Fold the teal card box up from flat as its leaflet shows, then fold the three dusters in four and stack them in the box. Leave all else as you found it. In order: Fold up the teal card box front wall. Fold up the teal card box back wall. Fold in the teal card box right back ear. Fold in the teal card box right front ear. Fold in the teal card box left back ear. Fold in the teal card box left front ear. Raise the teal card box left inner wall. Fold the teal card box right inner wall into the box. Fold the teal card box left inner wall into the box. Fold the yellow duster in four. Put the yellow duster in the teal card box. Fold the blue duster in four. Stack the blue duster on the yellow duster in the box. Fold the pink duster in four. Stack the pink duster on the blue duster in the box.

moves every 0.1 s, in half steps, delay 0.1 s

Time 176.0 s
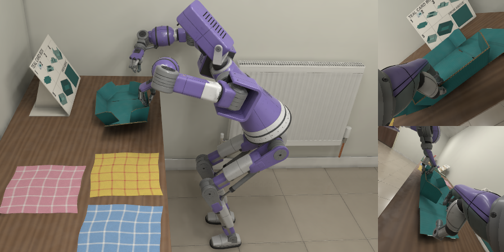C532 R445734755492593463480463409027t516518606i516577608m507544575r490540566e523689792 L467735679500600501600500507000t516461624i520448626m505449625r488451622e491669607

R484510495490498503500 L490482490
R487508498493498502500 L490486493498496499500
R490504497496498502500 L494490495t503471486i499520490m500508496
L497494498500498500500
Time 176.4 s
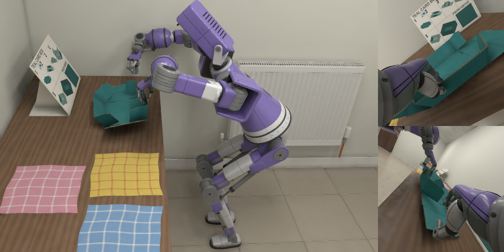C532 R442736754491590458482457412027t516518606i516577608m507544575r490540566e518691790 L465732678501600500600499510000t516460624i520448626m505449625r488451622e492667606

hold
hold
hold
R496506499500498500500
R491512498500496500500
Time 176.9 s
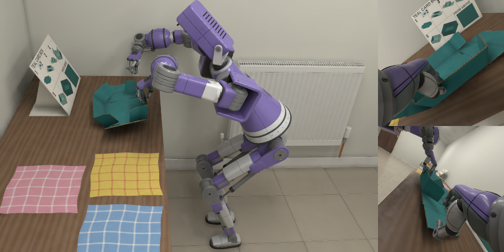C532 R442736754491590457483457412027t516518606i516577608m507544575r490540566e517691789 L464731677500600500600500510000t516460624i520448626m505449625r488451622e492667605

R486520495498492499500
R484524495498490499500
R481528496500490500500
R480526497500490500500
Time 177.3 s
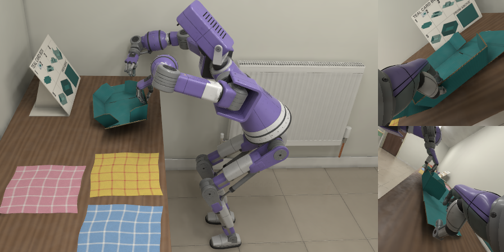C532 R439740753494590456487456411027t516518606i516577608m507544575r490540566e512692786 L464731677500600500600500510000t516460624i520448626m505449625r488451622e492667605

R481526496500490500500
R481528496501490498500
R484528495501492498500
R488528496500494500500
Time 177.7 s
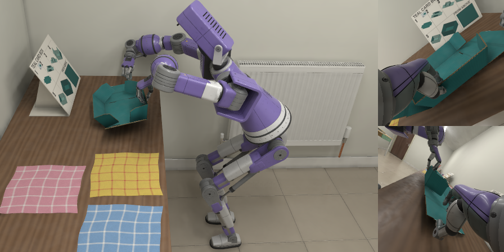C532 R435746752498590456494456410027t516518606i516577608m507544575r490540566e503697779 L464731677500600500600500510000t516460624i520448626m505449625r488451622e492667605

R494530495502496501500
R499528492
R504520485
R505510476500500500500
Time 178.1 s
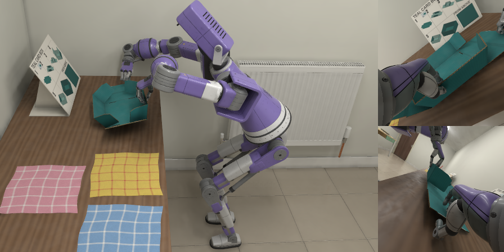C532 R434752750499590456496456410027t516518606i516577608m507544575r490540566e499701776 L464731677500600500600500510000t516460624i520448626m505449625r488451622e492667605

R506504472
R507502470 Lt502472486i499521490m500508495r501504498
R506500475
R505498484
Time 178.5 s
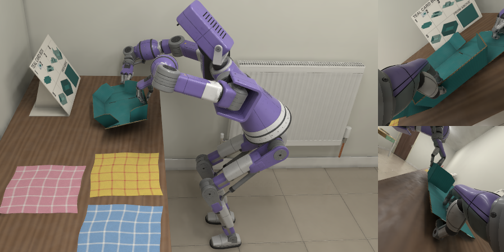C532 R436753744499590457496457410027t516518606i516577608m507544575r490540566e502700778 L464731677500600500600500510000t516460624i520448626m505449624r488451622e492667605

R502498491
hold
hold
hold
L500504500
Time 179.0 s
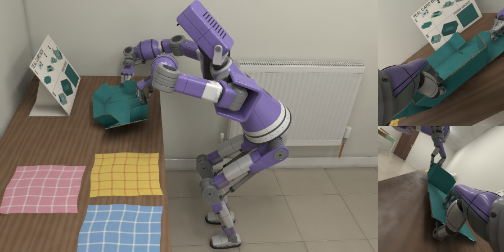C532 R436752743499590456496456410027t516518606i516577608m507544575r490540566e502699779 L464731677500600500600500510000t516460624i520448626m505449624r488451622e492667605

L502508501
Rt501499500 L504514501
L506520502
L506522502
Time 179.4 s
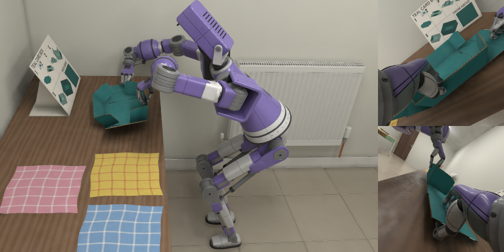C532 R436752743499590456496456410028t516517606i516577608m507544575r490540566e502699779 L465734677500600500600500510000t516460624i520448626m505449624r488451621e491668606

L506522502e497504508
L506520502
L506520502
L506518502
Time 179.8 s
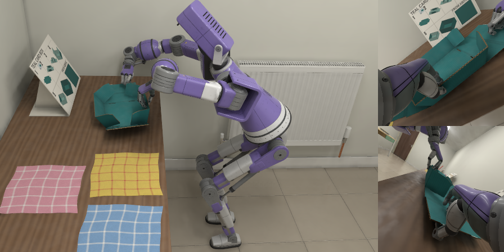C532 R436752743499590456496456410028t517517607i516577608m507544575r490540566e502699779 L466738678500600500600500510000t516460624i520448626m505449624r488451621e491670607

L504514501
R500500500 L503506500498500499500
Rt499500500
hold
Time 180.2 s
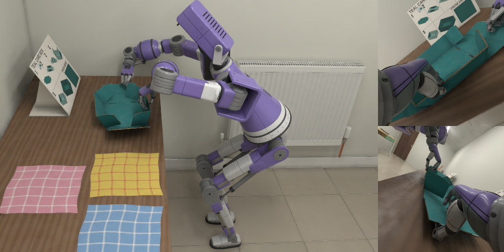C532 R436752743499590456496456410028t516517607i516577608m507544575r490540566e502699779 L467740678500600500600500510000t516461624i520448626m505449624r488452621e490671608

Rt499501500
Rt500501500 L500502500
L500504500
L500508500
L500510500
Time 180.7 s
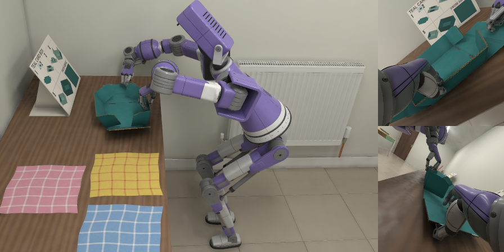C532 R436753743499590456496456410027t516518607i516577608m507544575r490540566e502699779 L467741678500600500600500510000t516461624i520448626m505449624r488452621e490671608

L500510500
hold
hold
Lt502471487m500507497r500502499
Rt501500500
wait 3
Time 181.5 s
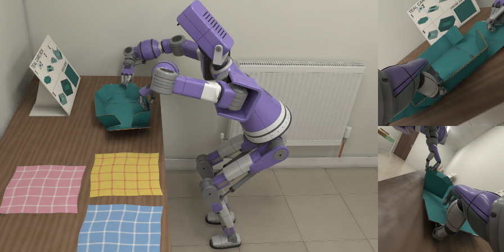C532 R436752743499590456496456410027t516518607i516577608m507544575r490540566e502699778 L467741678500600500600500510000t516461624i520448626m505450624r488452621e490671608

R497492498 L500508500
R495484496500498500500
R496474495
R498466493
R502462491t499500499
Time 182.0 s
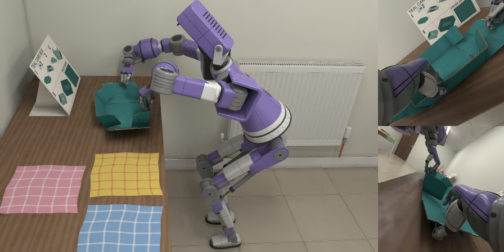C532 R435748742499590456497456410028t517518607i516577608m507544575r490540566e502697779 L467741678500600500600500510000t516461624i520448626m505450624r488452621e490671608

R503462490
R503462490
R502462487
R502464484502500501500
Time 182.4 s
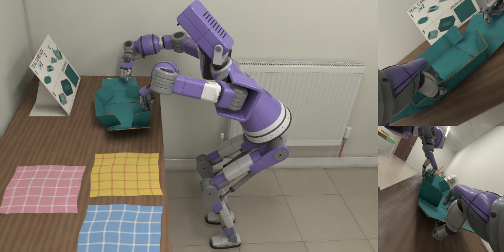C532 R436741740499590456497456410027t516518606i516577608m507544575r490540566e504694780 L467741678500600500600500510000t516461624i520448626m505450624r488452621e490671608

R503466482
R504466481
R505466476503500500500t500499500
R505468474
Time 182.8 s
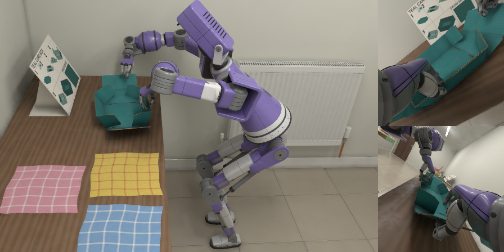C532 R437733736498590457497457410028t516518606i516577608m507544575r490540566e507690782 L467741678500600500600500510000t516461624i520448626m505450624r488452621e490671608

R505472474504500498500
R505472474504500498500
R504474471504500501500 L498508499t502470485r500501500
R506476469504500501500t500501500e502492501
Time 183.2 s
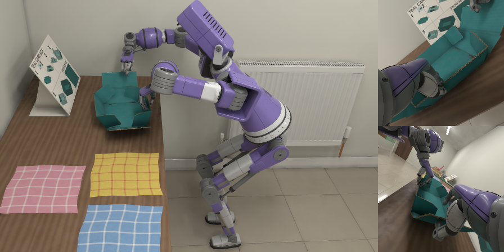C532 R438727730499592460497460408028t516517607i516577608m507544575r490540566e507687783 L467741678500600500600500510000t516461624i520448626m505450624r488452621e490671608

R507476468504500501500e503496502
R508480466506500499500t500501499
R508480466506500499500 Lt501471486i499521489
R506482465506498499500
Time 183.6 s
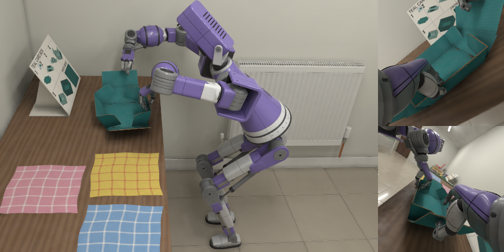C532 R440722724499593464497464407028t516517606i516577608m507544575r490540566e508686783 L467741678500600500600500510000t516461624i520448626m505450624r488452621e490671608

R508486463506500499500
R508488463504500501500 Li498520490
R508488463504500501500
R506492469
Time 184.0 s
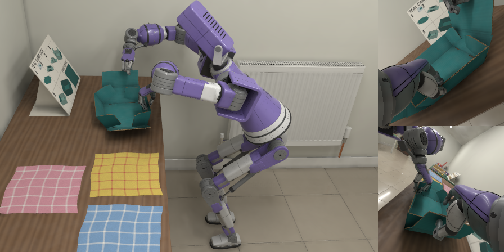C532 R442719716499595467497467405027t516518606i516577608m507544575r490540566e507683782 L467741678500600500599500510000t516461624i521448625m505450624r488452621e490671608

R504496478503500500500
R501498488 Li498519491
hold
hold
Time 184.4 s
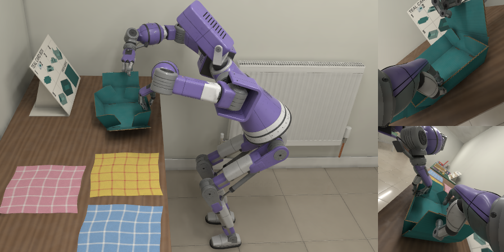C532 R442718712499595469497469405027t516518606i516577608m507544575r490540566e506682781 L467741678500600500599500510000t516461624i521448625m505450624r488452621e490671608

Li499521490
R500502500
Rt501499500 L498510499
L497510498501500496500
L492510497502502491500
L490512497502502491500
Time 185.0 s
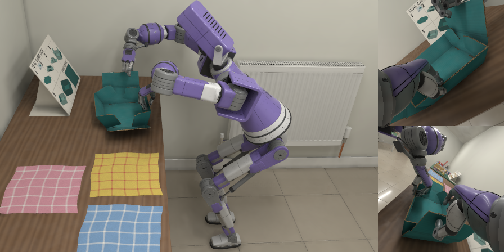C532 R443718712499595469497469405028t516517606i516577608m507544575r490540566e506682781 L467741678501600500600499510000t516461624i521448626m505450624r488452621e490672608

L490512497500500490500
L490512497500500490500
L490512497500500490500
L488512496502500491500i498519490m499505497
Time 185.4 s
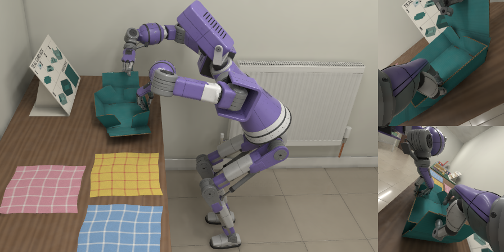C532 R443718712499595469497469405028t517517606i516577608m507544575r490540566e506682781 L465741678507600501599493509000t516462624i521449625m505451624r488453621e490672606

L491512496502500491500
L492512497i498518491m500503498
Rt499501500 Li497516492m501501500r501503499
L498512499500502497500
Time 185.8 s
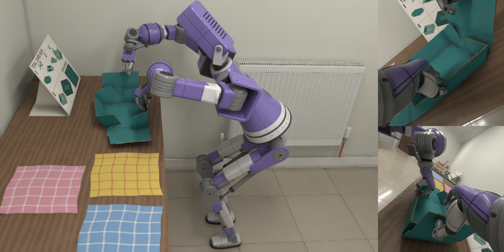C532 R443718712499595469497469405028t517517607i516577608m507544575r490540566e506682781 L464741677512599502599488510000t516462624i522449625m504451623r488453621e490673605

Lm500502499
hold
Li496515493m500503498
Rt501499502i500503506m499500504r500500501
Rt502492512i500512514m499503520r500498513
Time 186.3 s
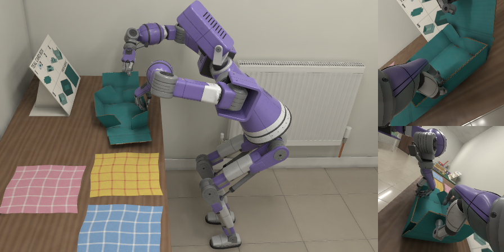C532 R443718712499595469497469405028t516518607i516577608m507544575r490540566e506682781 L464741677512599501599488509000t517462624i525449625m504451623r489454621e490673605

Rt499481517i502522516m498525542r498512541 Li494513495m500501500r500502499
Rt497475513i504523509m498548543r497544553
Rt495481504i505513502m499556526r497561539 Lt499469485i495515493
Rt499490499i503505499r500548513 Li498520490m500503499r500503498
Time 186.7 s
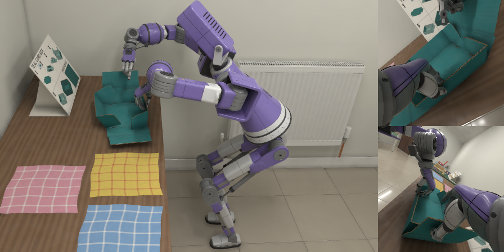C532 R443718712499595469497469405071t515498624i518601625m504567618r488553609e506682781 L464741677512599502599488509000t516462624i521448626m504450624r488453621e490673605

Rt502495499m500518500
Rt503497499i501502499r500512498
R498500499t502504501i501499500m500497500r500501499
R499494492t501506502i500494500m500490500r500493499
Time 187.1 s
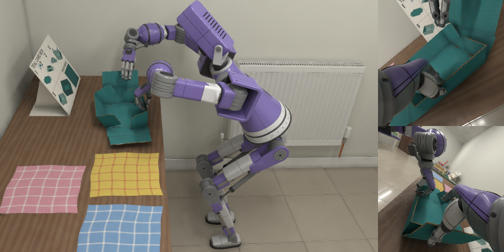C532 R443718712499595469497469405096t515487622i521602626m504605625r488604622e506682781 L464741677512599502599488509000t515462624i521449626m503450624r487454621e490673605

R499488484501498498500i500492500m500488500r500489499
R498486479501496498500t500503501i500493499m500488500r500489500
R497488478503496500500i500492499m500488500r500488500
R497490478503496500500i500490499m500488500r500488500
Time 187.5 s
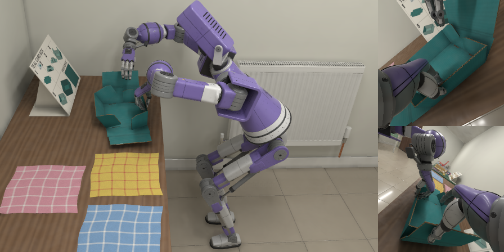C532 R443716709500595470499470405085t515492624i521592626m504591625r488591622e504681779 L464741677512599502599488509000t515462624i521449626m503450624r487454621e490673605

R498492479503496500500i500489500m500489500r500490500
R497494480503496500500i500495500m500495500r500495500
R497498480i500495500m500497500r500497500
R496500479503498500500t500509502r500496500
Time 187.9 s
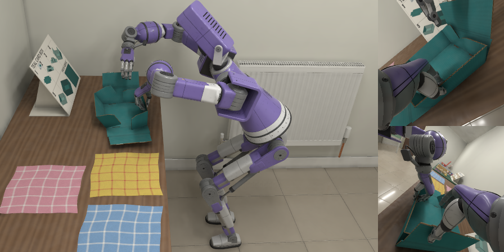C532 R443714705501596472502472404074t515491624i521581625m504579625r488579622e502679777 L464741677512599502599488509000t515462624i521449626m503450624r487454621e490673605

R496502479503496500500t500521503i500492499m500496499r500497500
R494504481504496501500t500533502i500487498m500493498
R494506481t501532500i500486498m500493498 Lt501470486m501502499
R494506481504498501500t501524497i500488498m500493499r500499500
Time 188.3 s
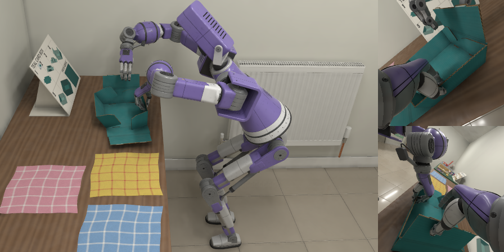C532 R442715701501597474504474403042t515514627i521569624m504573624r488576622e499678774 L464741677512599502599488509000t515462624i521449626m503450624r487454621e490673605

R494508481t501510497i500495499r500494500
R494508481503498500500t499497497i500509502m500502502r500497500
R493508482504496501500t498488498i500516503m500509502r500504500
R490512483504496501500t498488499
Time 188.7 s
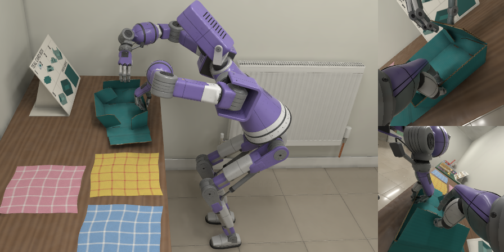C532 R441716698502597476505476403027t516524625i521564623m504569624r488572622e497677772 L464741677512599502599488509000t515462624i521449626m504450624r487454621e490673605

R490516483504498501500t498492499
R492520484506498499500t499496500
R492522484506496499500t499500500
R491524486t500502501
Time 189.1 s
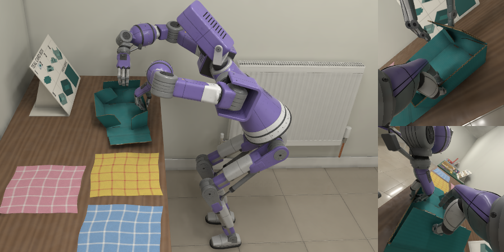C532 R440719694502598481507481402052t514510623i521577626m504577625r488578622e493677767 L464741677512599502599488509000t515462624i521449626m504450624r487454621e490673605

R492522487503498500500t500504501
R492522487503498500500t500506501
R492522487504496501500t499506500
R491524488t499506500
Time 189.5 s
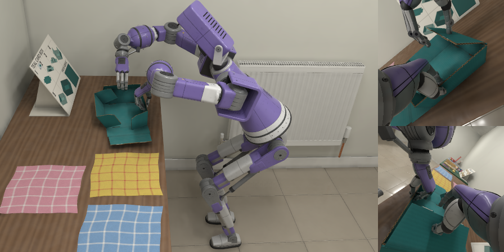C532 R438723692503599484509483402051t516512624i521577626m504577625r488578622e491678764 L464741677512599502599488509000t515462624i521449626m504450624r487454621e490673605

R493524490502496501500t498506500
R493524492502496501500t498506500
R495524494t497506500
R495518496500498500500
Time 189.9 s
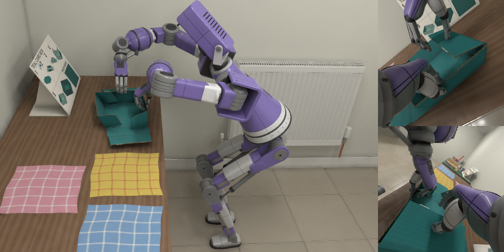C532 R437726690502599486512486402048t517515625i521577626m504577625r488578622e489679762 L464741677512599502599488509000t515462624i521449626m504450624r487454621e490673605

R497512498t497505500
Rt496505499
L500514500
Rt497505499i500497500m500498500r500498500 Lt500475489i499516492
R496506502493500500500t499508500i500492500m500492500r500492500 Lt500490497i500506498m500501500r500501500
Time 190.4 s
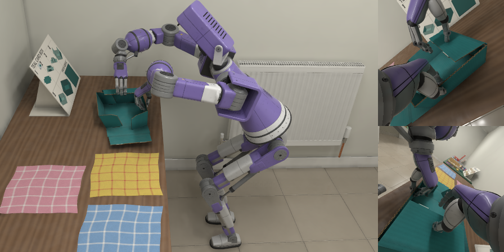C532 R437727690502599487513487402045t516517624i521577626m504577625r488578622e489679761 L464741677512599502599488509000t515462624i520449625m504450624r487454621e490674605

R495504506488500499500t499512500i500488500m500488500r500488500 Lt500501500i501500500m500499500r500499500
R496504509486500499500t499512500i500488500m500488500r500488500 Li501499500
R497506508486500499500t499512500i500494500m500495500r500495500 L501510498500500500500t500501500i500498500m500498500r500498500
R500506507486500499500t499505500i500496500m500496500r500495500 Lt500501500i500498500m500497500r500497500
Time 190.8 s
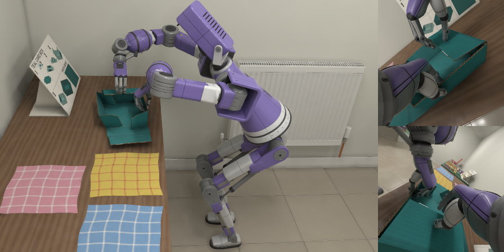C532 R437727691502598479512479403022t515527625i521563626m504564625r488565622e490682764 L464742677512599501599488509002t515464625i521447626m504449624r487452621e490674605

R500504507487500498500t500505500r500497500 Lt500504499i500494499m500493500r500493500
R498504509487500498500t500505499i500496499 L498490499499500502500t500510499i500484500m500488500r500487500
R498506509487500498500t501512497i500493498m500496499 L498480499500500503500t500514500i500485500m500484501r500484501
R498506509488500499500t500501500i500501500m500499500 L498468499499500504500t500517501i500483500m500483501r500483501
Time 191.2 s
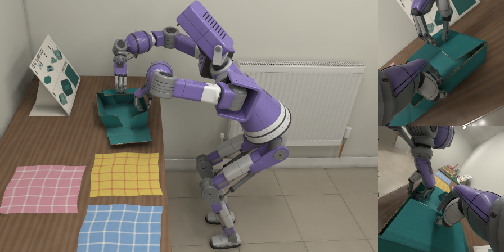C532 R436727693504595470512470405011t515534624i521559625m504561625r488562622e491685766 L464741677511599501599489509024t515473624i521433626m504436624r487439621e490673605

R498504509491500498500i500503501 L500460497498500509500t500515501i500487500m500485501r500482501
R500504507494500498500t499494502 L496456492498500509500t500508500m500489500r500486500
R500506507496500499500t499493502m500501500 L491458486498502509500r500491500e512474487
L483468480500504507500e514478478
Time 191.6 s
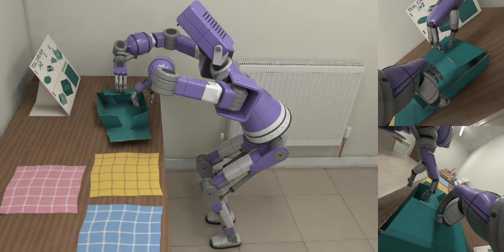C532 R436727693504594466512466407009t515537623i521562626m504561625r488562622e492686767 L463732675505600500600495508051t515486624i521420626m504420625r487420622e492668603

Rt499491502 L476476475500506507500
R500506503t499491502 L470484473499506504500
Rt499490502 L466488472499504504500
Rt500489502 L462494474499502504500
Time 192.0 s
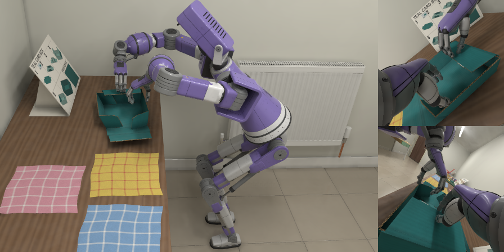C532 R436727694504594465512465407011t515536624i521562626m504562625r488562622e492686767 L458728671501600500600499505052t515486624i521420626m504420625r487419622e494667599

L460500477
Rt500489502 L456502479
L459502482
Rt500489502 L459500482e501504496
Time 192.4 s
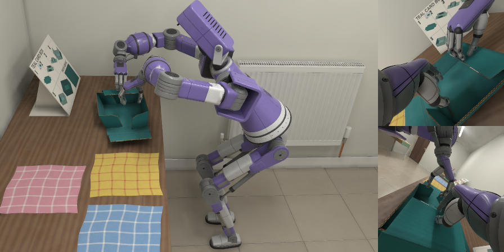C532 R436727694504594465512465407013t515533624i521562626m504562625r488562622e492686767 L448728665500600499600500504052t515486624i521420626m504420625r487419622e495669594

L456500482e502502494
L455500484e500504497
L455502484e497508500
Rt500490502 L455500486
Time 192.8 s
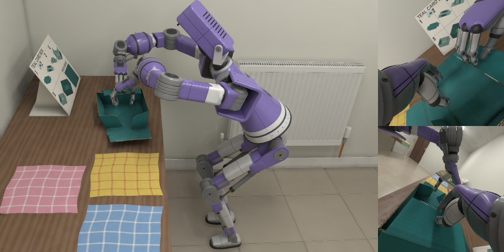C532 R436727694504594465512465407015t515532624i521562626m504562625r488562622e492686767 L439728662500600499600500504052t515486624i521420626m504419625r487419622e495670594

L455500486
L456500489
L456502489
L454502491
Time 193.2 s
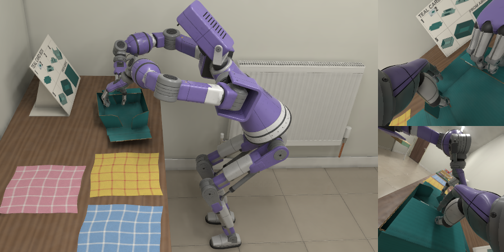C532 R436727694504594465512465407015t515531625i521562626m504562625r488562622e492686767 L431728659500600499600500504052t515486624i521420626m504419625r487419622e494672595

L454500491
L456504492500498500500e491506518
Rt500492501 L456506492500496500500e490504523
L454512495502496501500
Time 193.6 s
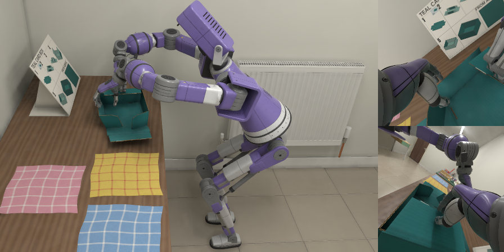C532 R436727694504594466512465407015t515531625i521562626m504562625r488562622e492687767 L420728657501600499600499506052t515486624i521420626m504419625r487419622e492674599

L456520495502494501500
L470530497
Rt499492502 L481536498499496502500
L491542498
